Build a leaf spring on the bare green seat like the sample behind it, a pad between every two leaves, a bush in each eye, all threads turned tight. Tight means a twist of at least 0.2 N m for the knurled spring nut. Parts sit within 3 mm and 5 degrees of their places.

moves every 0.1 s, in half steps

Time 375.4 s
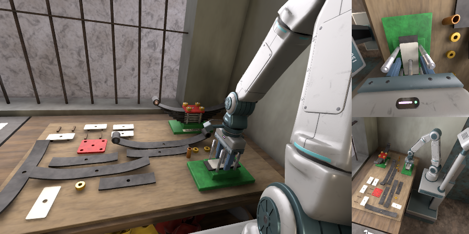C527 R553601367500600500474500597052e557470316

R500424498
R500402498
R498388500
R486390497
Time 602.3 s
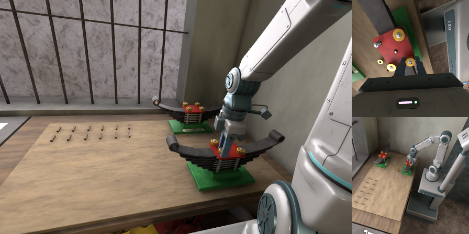C527 R547583358500600500488500401026e553465293

R502502500502612500500
R502502500500606500500
R502502500500570500500
hold
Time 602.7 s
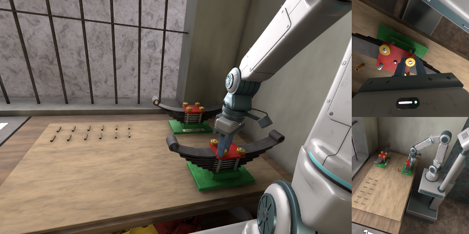C527 R546583358500600500428500430026e553465293

hold
hold
R500500500500500500500
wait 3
R502500500500454500510
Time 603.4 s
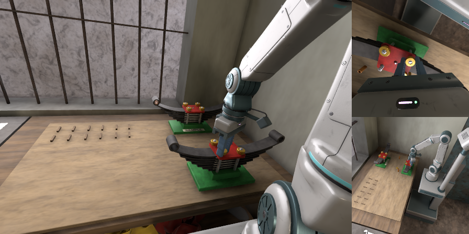C527 R546583358500600500426500432026e553465293

R502502500500406500509
R500502500500382500500
R500500500500382500500
R500500500500382500500
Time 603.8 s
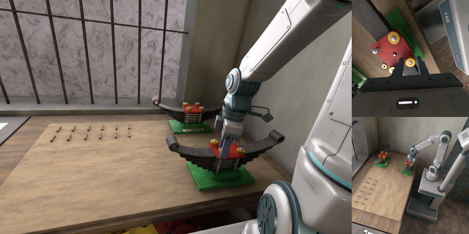C527 R547583358500600500490500401035e553465293

R500500500500380500500
R500500500500380500500
R500498500500382500500
R500498500500382500500
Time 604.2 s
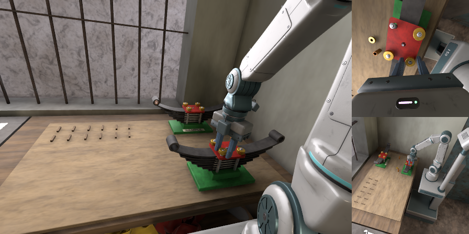C527 R547583358500600500567500426035e553465293

R500500500500380500500
R500500500500380500500
R500500500500382498500
R500500500500382498500
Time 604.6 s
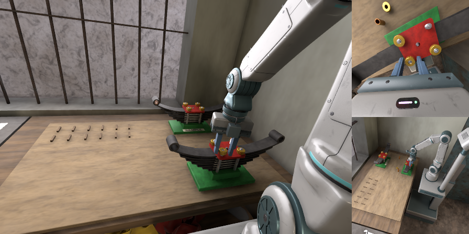C527 R547583358500600500600500500035e553465293

R500500500500380500500
R500500500498380500500
R500500500500382500500
R500500500500382500500
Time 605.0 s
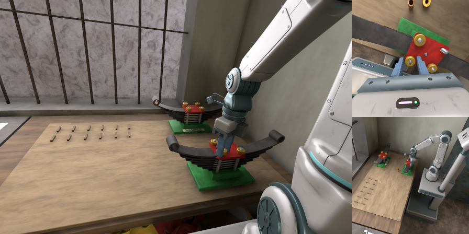C527 R546583358500600500567500575035e553465293

R500500500500380500500
R500500500500380500500
R500500502500382500500
R500498500500382500500
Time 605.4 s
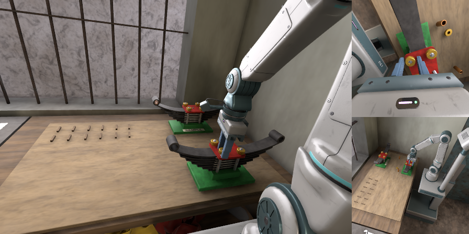C527 R546583358500600500489500599035e553465293

R500498500500380498500
R500500500500380500500
R500500500500388500500
R500500500500428500500
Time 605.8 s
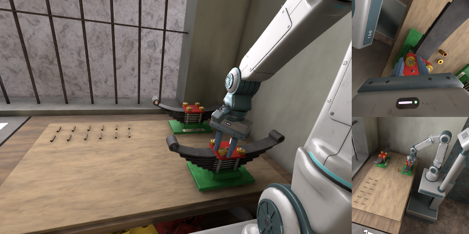C527 R546583358500600500420500560035e554465293

R500500500500472500487
hold
R502500502500510500500
R502500502502548500500
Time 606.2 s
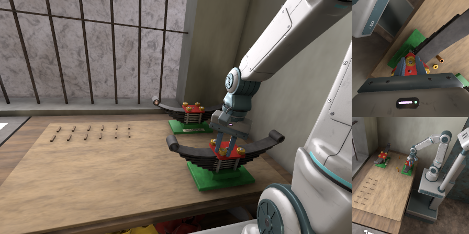C527 R546583358500600500414500551026e554465293

R502500502502590500500
R502500502500614500494
R502500500500620500500
R502500500500622500500
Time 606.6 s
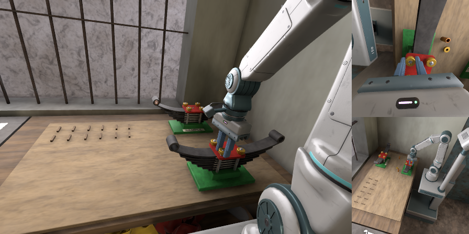C527 R546583358500600500467500594026e554465293

R502500500500622500500
R502500500500620500500
R502500500500620500500
R502500500500620500500
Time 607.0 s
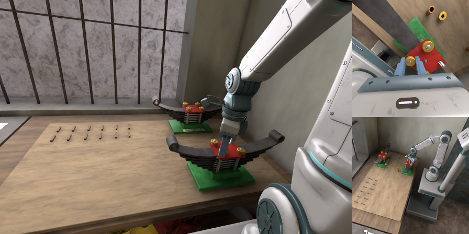C527 R546583358500600500548500588026e553465293

R502500500500620500500
R500500500500620500500
R500500500500622500500
R500500500500622500500
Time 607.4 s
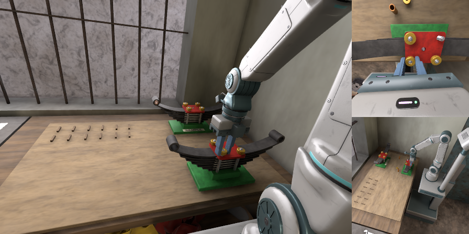C527 R546583358500600500597500523026e553465293

R500500500500620500500
R500500500500618500500
R500500500500618500500
R500500500500618500500
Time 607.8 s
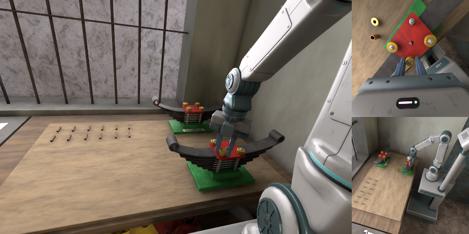C527 R546583358500600500582500443026e553465293

R500500500500618500500
R500500500500620500500
R500500500500620500500
R500500500500618500500
